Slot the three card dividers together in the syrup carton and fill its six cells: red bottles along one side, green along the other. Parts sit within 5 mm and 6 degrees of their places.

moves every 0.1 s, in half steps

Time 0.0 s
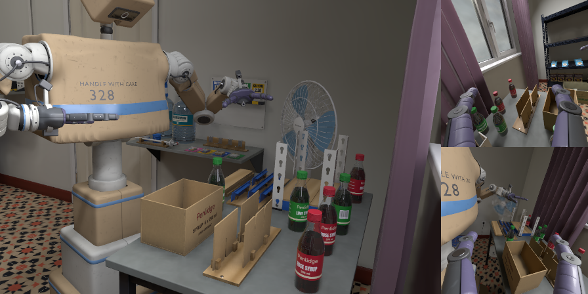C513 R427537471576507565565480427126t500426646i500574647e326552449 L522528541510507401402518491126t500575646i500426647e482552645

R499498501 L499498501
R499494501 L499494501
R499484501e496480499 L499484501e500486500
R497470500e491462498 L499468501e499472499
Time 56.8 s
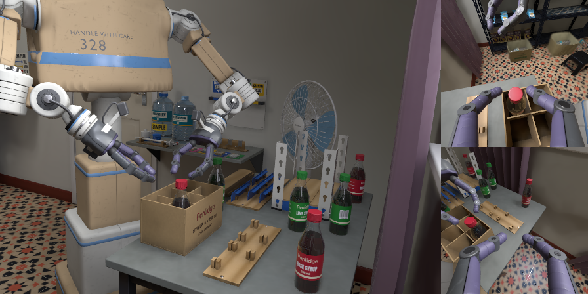C513 R465558430577562514517501401026t500478646i500521646e373516458 L480565467457564437418500557045t500531646i500469646e513520566

L579458514501470501500i500499500
L594476517500464500500
L599484519499462499500
L603488517500462500500
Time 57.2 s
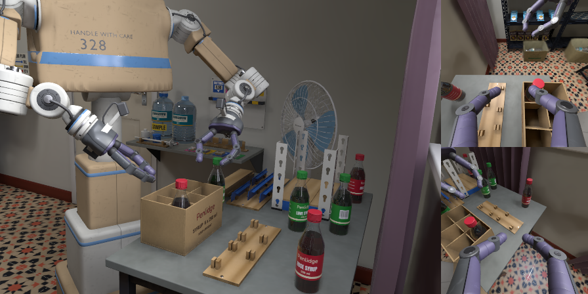C513 R465558430577562514517501401026t500478646i500521646e373516458 L497559469471565430408500538048t500533646i500468646e518518575

L604488515500462500500
L603488517500462500500
L600488517499460499500
L600488517499460499500
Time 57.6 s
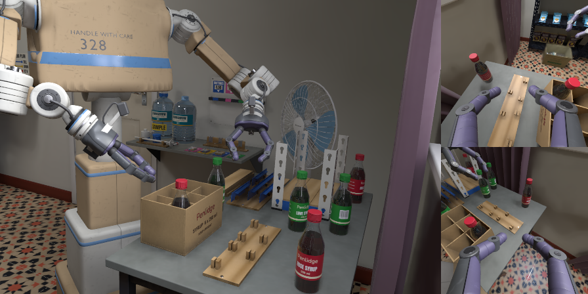C513 R465558430577562514517501401026t500478646i500521646e373516458 L523557473494564424400499507048t500533646i500468646e520517581

L599488519500460500500e511490512
L595488520500462500500e512488508
L593488524501462499500
L591490530501460499500
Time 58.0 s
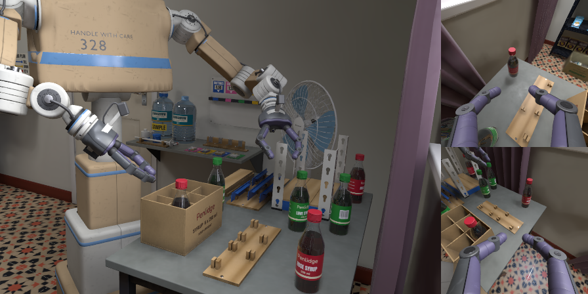C513 R465558430577562514517501401026t500478646i500521646e373516458 L545555477516565425402499479048t500533646i500468646e523515585

L587492535499460499500
L586492539499460499500
L582494544501462499500
L579494547501462499500
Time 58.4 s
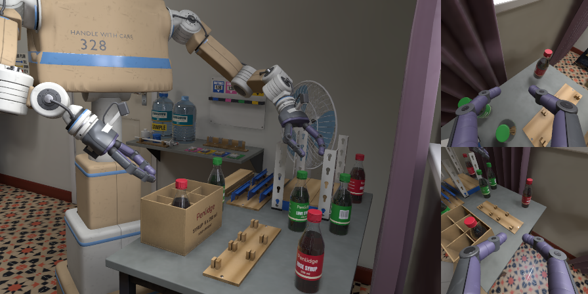C513 R465558430577562514517501401026t500478646i500521646e373516458 L565554486536565433412499452048t500533646i500468646e523514588

L575494551500460500500e489514501
L571496555500460500500e480524498
L567498560501462499500e479524497
L565500566501462499500e487514502
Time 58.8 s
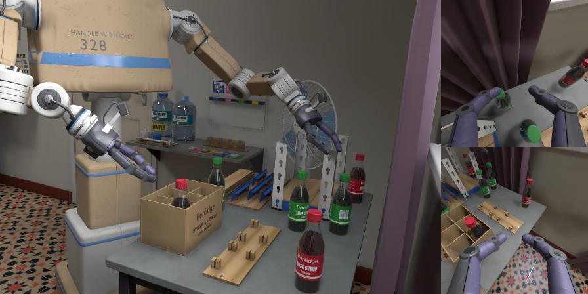C513 R465558430577562514517501401026t500478646i500521646e373516458 L582554498553565446429499429048t500533646i500468646e520518589

L563500570501460499500e490512505
L561500573500460497500e492510503
L557502578501462499500
L556502585501460499500
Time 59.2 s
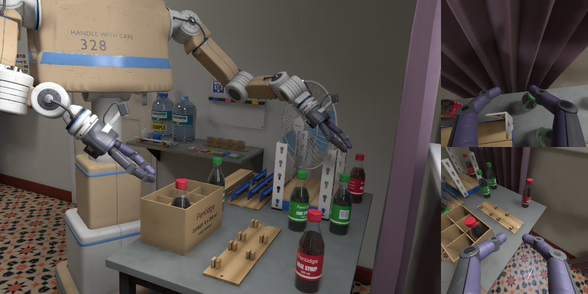C513 R465558430577562514517501401026t500478646i500521646e373516458 L596555514567565464453499412048t500533646i500468646e518520591

L552502586499460499500e497502506
L549504586500462500500e499502504
L549504586501462499500e507492501
L550504588501462499500e513486498
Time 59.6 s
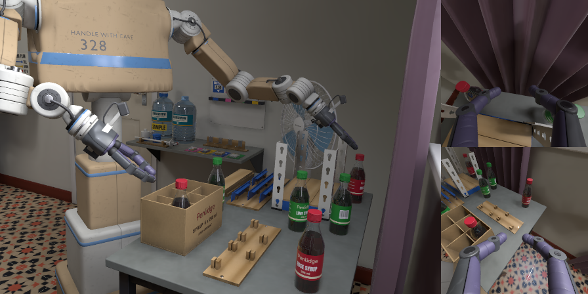C513 R465558430577562514517501401026t500478646i500521646e373516458 L607557531573565482476499403048t500533646i500468646e518519593

L550502588501462499500e517482493
L552502589501460499500
L550504588501462499500
L547506582500464500500
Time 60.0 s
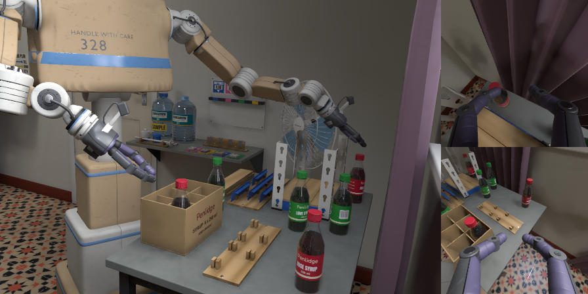C513 R465558430577562514517501401026t500478646i500521646e373516458 L619559551576565504505500400048t500533646i500468646e522516592

L541510574500468500500
L524520545501480499500
L508524521501490499500
L499516507
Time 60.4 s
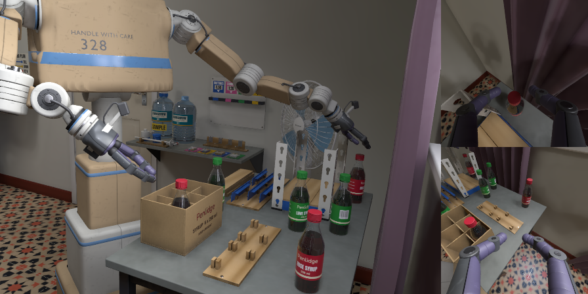C513 R465558430577562514517501401026t500478646i500521646e372516458 L627563565574565518524500403048t500533646i500468646e524512586

hold
L494496500
hold
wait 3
L493494499
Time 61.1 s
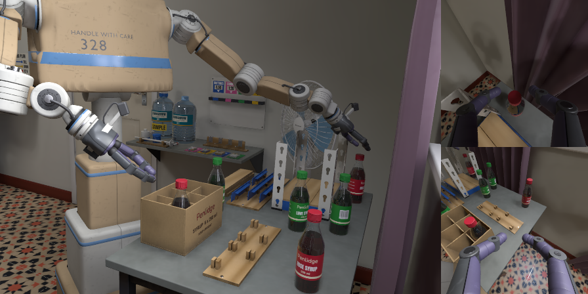C513 R465558430577562514517501401026t500478646i500521646e372516458 L627565565574565519525500403048t500533646i500468646e524512585

hold
hold
hold
L494508500t500495500i500504500
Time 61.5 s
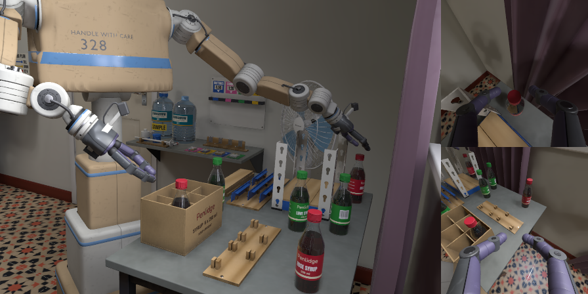C513 R465558430577562514517501401026t500478646i500521646e372516458 L627565565574565519525500403048t500533646i500468646e524512586

L493520502500500497500
L493528502t500495500i500504500
L493532502t500495500i500504500
L494528500t500495500i500504500
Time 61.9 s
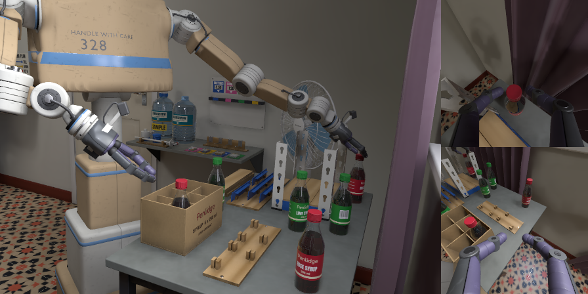C513 R465558430577562514517501401026t500478646i500521646e372516458 L627572565574564519525500403036t500526646i500474646e524513582

L494520500t500495500i500504500
L494510500500498500500t500496500i500504500
Lt500496500i500504500
Lt500496500i500504500
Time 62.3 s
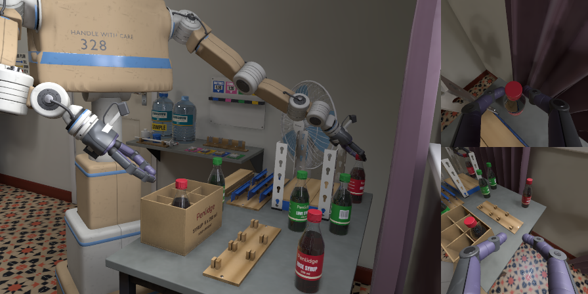C513 R465558430577562514517501401026t500478646i500521646e372516458 L627575565574564519525500403027t500521646i500477646e524511577

Lt500495500i500499500
Lt500493498i500511497
Lt500487494i500523491
Lt500481491i500533485
Li500531486
L492492503t500480491i500531486
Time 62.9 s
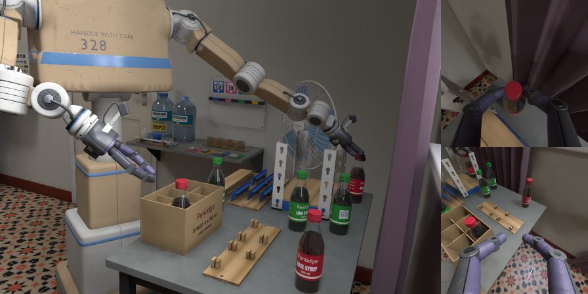C513 R465558430577562514517501401026t500478646i500521646e372516458 L627575565574564519526500403023t500518645i500479646e524511577

L492490503
hold
hold
hold
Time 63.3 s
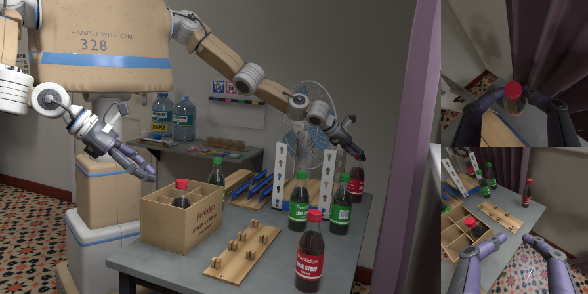C513 R466558430577562514517501401026t500478646i500521646e372516458 L626575565574564519526500403023t500518645i500479646e524512578

L493474502
L493452502
L495428503
L493410502500502500500
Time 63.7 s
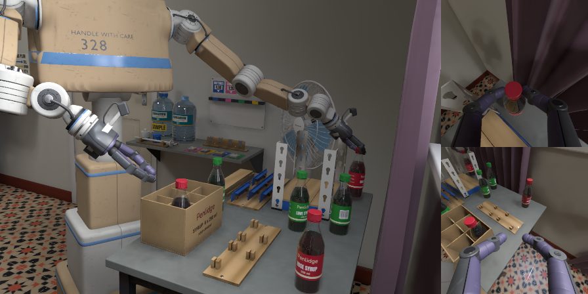C513 R465558430577562514517501401026t500478646i500521646e372516458 L626567565574564519525500403022t500518645i500479646e523514584

L486396504500506500500
L473396506500512500500e495504557
L450426511500522500500e474524568
L432462519500532500500e449544569
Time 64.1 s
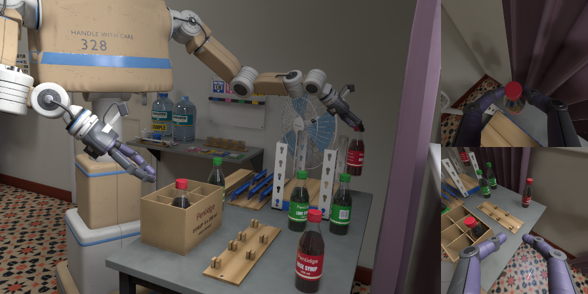C513 R465558430577562514517501401026t500478646i500521646e372516457 L621548566576564512516500401022t500518645i500479646e520517598

L424488526500538500500e431556556
L422498524500540500500e423556536
L425500518500540500500e427552510
L426498511500540500500e437544489
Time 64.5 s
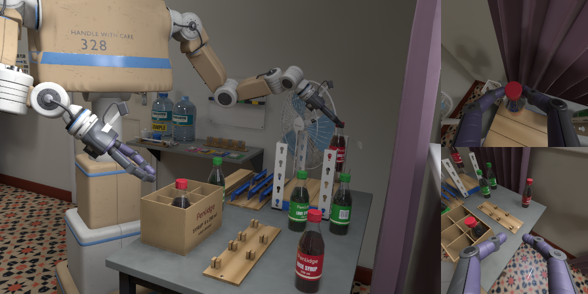C513 R465558430577562514517501401026t500478646i500521646e372516457 L607547570576564493491500400022t500518645i500479646e504528607

L431496500500538500500e458532475
L433492488499540501500e481518473
L438486474499540501500e506502481
L441480461499540501500e519488509
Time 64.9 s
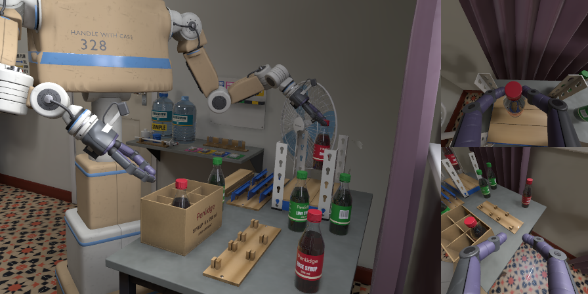C513 R465558430577562514517501401026t500478646i500521646e373516457 L591546568571563470460501408022t500518645i500479646e498533603

L445472448499540501500e529470542
L447468439499542504500e539456562
L449464428499542504500e547446558
L452462419499542504500e552440549
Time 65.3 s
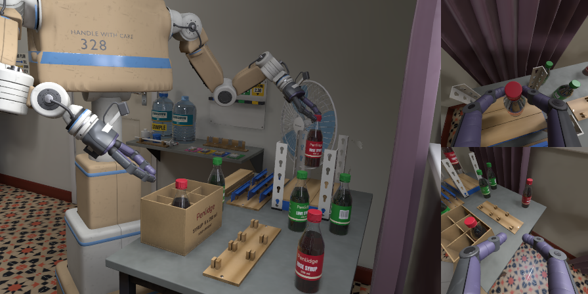C513 R465558430577562514517501401026t500478646i500521646e373516457 L582540557561564453439501421022t500518645i500479646e505525614

L453458415499542501500e557432538
L454456413499542501500e561424531
L456456415497542503500e562418518
L456458415497542503500e559424499
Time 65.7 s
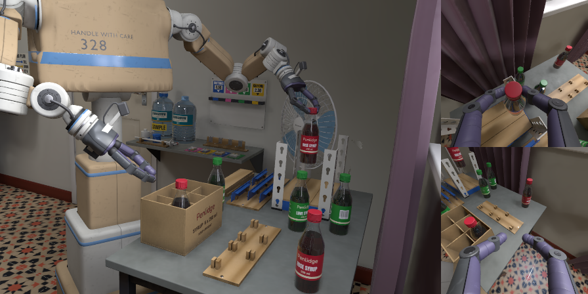C513 R465558430577562514517501401026t500478646i500521646e373516457 L572531536542564436416501445022t500518645i500479646e517510620

L454456413497542503500
L454456416499540501500
L454454416499540501500
L454454416499542501500e542460438
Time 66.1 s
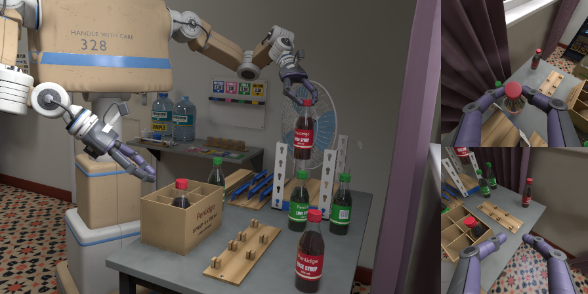C513 R465558430577562514517501401026t500478646i500521646e373516457 L564524519525565428405501468022t500518645i500479646e527499612

L449460419499542501500e535466434
L440468423499540501500e527472433
L428476425499540501500e522476434
L421484432499540501500e515480438
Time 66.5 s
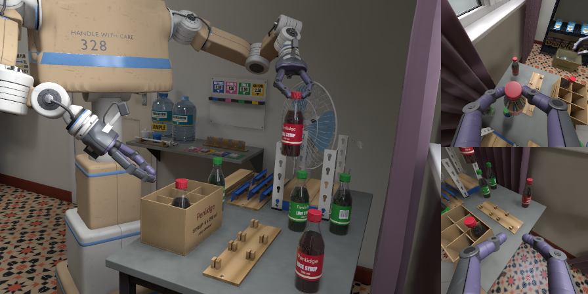C513 R465558430577562514517501401026t500478646i500521646e372516458 L550518500499565424400500501022t500518645i500479646e534492599

L410496438497540500500e508492443
L405506447497536500500e501506445
L398518458499534501500
L396526466499530501500
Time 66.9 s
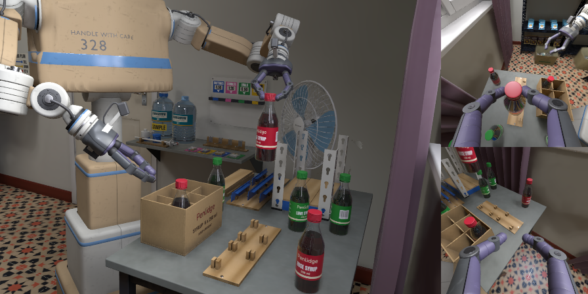C513 R465558430577562514517501401026t500478646i500521646e372516458 L530520488478564426404500528022t500518645i500479646e534493588

L394534478500526500500
L393540485500524500500
L397542489500522500500
L396544490500522500500
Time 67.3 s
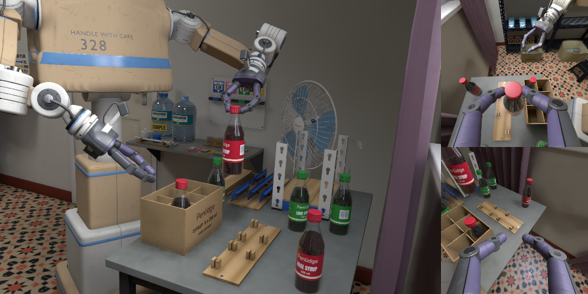C513 R465558430577562514517501401026t500478646i500521646e372516458 L511528484467564431410500543022t500518645i500479646e531501582

L402540490499520501500
L410536492499518501500
L432526495500514500500
L453516498500510500500
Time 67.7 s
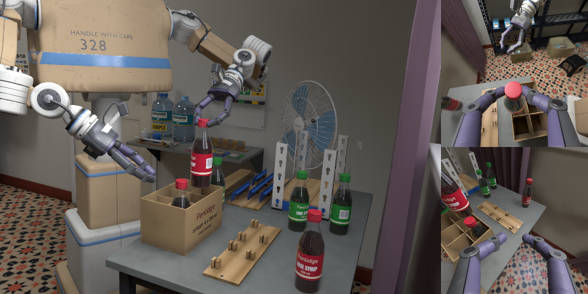C513 R465558430577562514517501401026t500478646i500521646e373516458 L491537482457564436417500556022t500518645i500479646e526508577

L476506500
hold
hold
hold
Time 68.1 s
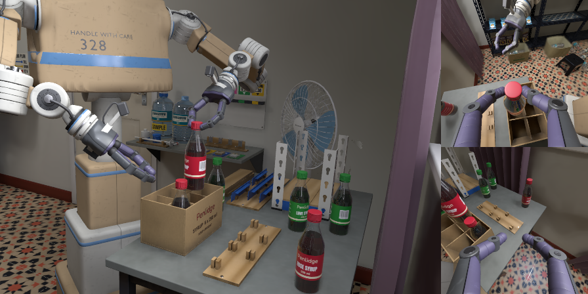C513 R465558430577562514517501401026t500478646i500521646e373516458 L486539482455564438419499558022t500518645i500479646e525509576

hold
hold
hold
L500498503
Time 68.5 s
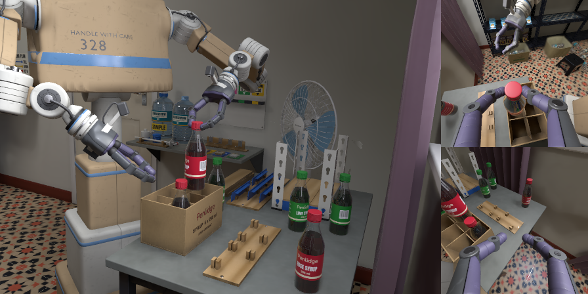C513 R465558430577562514517501401026t500478646i500521646e373516458 L487539482455564438419499558022t500518645i500479646e525509576

L501500501
hold
hold
L496506504
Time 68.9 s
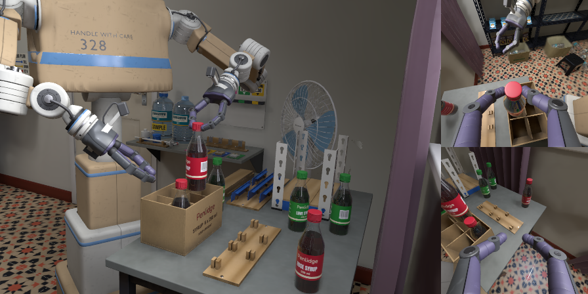C513 R465558430577562514517501401026t500478646i500521646e372516458 L487540481455564438419499558022t500518645i500479646e525509576

L495516506
L496520504
L497518503
L497516500500500497500
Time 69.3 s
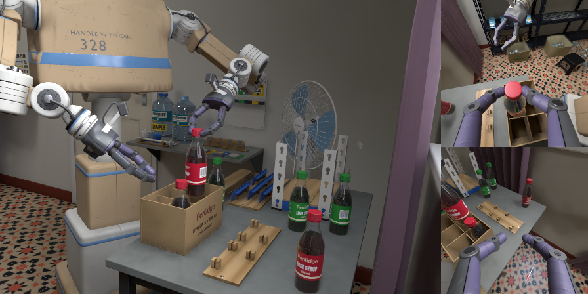C513 R465558430577562514517501401026t500478646i500521646e373516458 L487544482455564438419499558022t500518645i500479646e524511577

L497518500
L497520503
L497524503
L497532503
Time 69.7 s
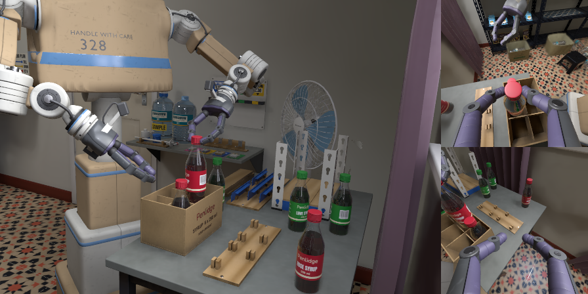C513 R465558430577562514517501401026t500478646i500521646e373516458 L487549482456565438419500558022t500518645i500479646e523513578

L497540503
L499546501
L499552501
L497554503500498500500
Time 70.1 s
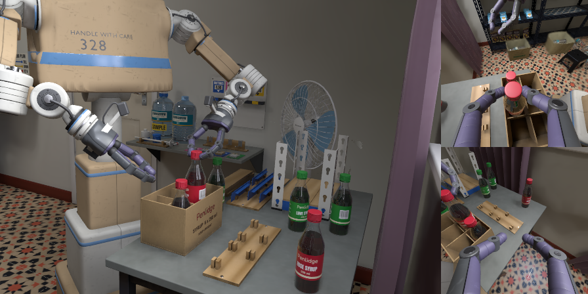C513 R465558430577562514517501401026t500478646i500521646e373516458 L487560482455564438419500558022t500518645i500479646e520517580

L497552503
L497550503
L499542501
L499530501
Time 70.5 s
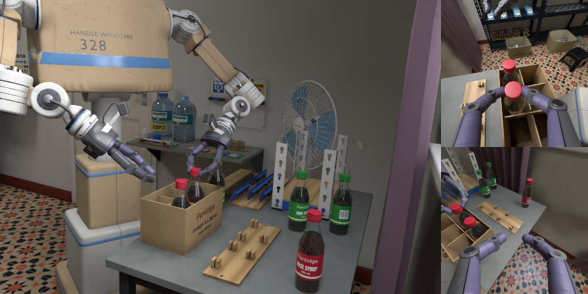C513 R465558430577562514517501401026t500478646i500521646e373516458 L487572482456564438418500558022t500518645i500479646e516521580

L499514501
L497504503
hold
hold
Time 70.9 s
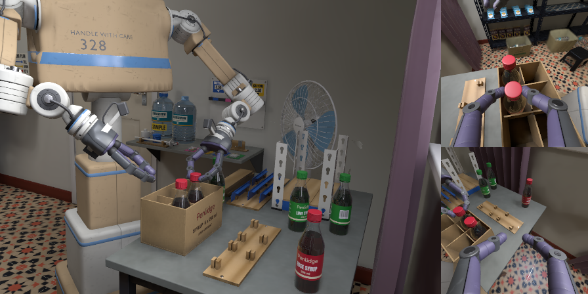C513 R465558430577562514517501401026t500478646i500521646e373516458 L487574482456564437418500557022t500518645i500479646e516522580

hold
L497498500t500485494i500524491
L497496500t500495498i500508498
L497488500t500501500i500499500
L499478501t500503500i500497500
L506456508500498500500t500504500i500496500
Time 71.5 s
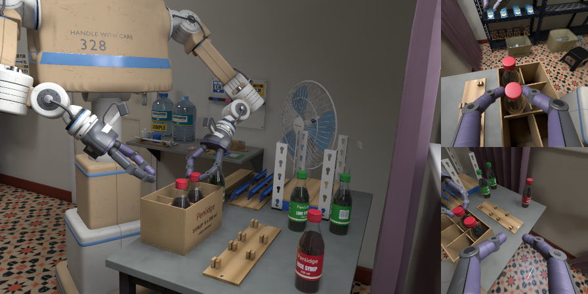C513 R465558430577562514517501401026t500478646i500521646e373516458 L486573482456565437418500558026t500520646i500477646e516521580

L517444520500492500500t500513500i500489500
L542458543500480500500i500492500e523480558
L563484564500468500500t500507500e518480588
L576494574499464501500i500499500
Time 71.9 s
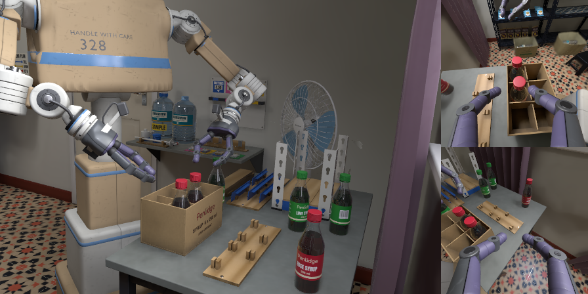C513 R465558430577562514517501401026t500478646i500521646e373516458 L495565490466565432411500545048t500533646i500468646e520517592

L578498575499462501500
L579498565500462500500
L582498555500462500500
L584498541499462499500
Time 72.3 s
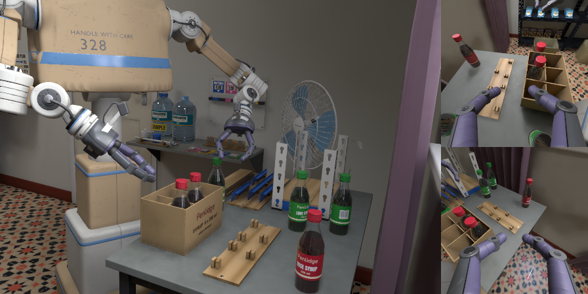C513 R465558430577562514517501401026t500478646i500521646e373516457 L513564504485564425402499519048t500533646i500468646e521511611

L589498529499462499500
L594498515500462500500
L595498502501462499500
L594496490501462499500
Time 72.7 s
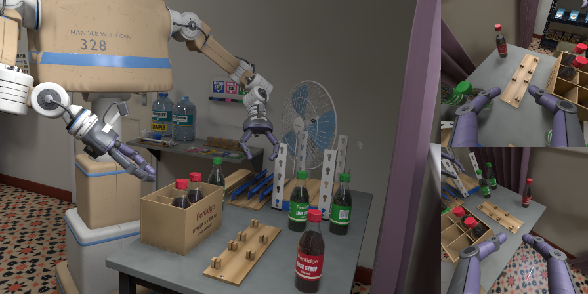C513 R465558430577562514517501401026t500478646i500521646e373516457 L534565507506564424400499492048t500533646i500468646e520509615

L598496483500462500500
L591496479499464499500
L582496480500468497500
L561496485501476499500
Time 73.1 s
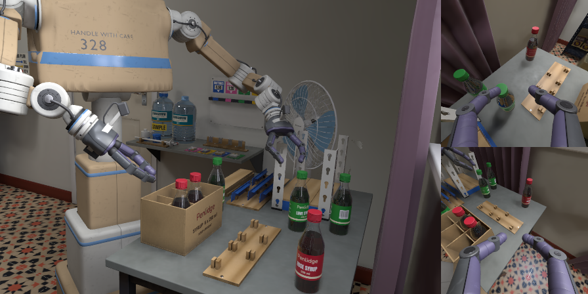C513 R465558430577562514517501401026t500478646i500521646e373516457 L556565503526564428406499466048t500533646i500468646e521513608

L541496491500482500500
L520496496
hold
hold
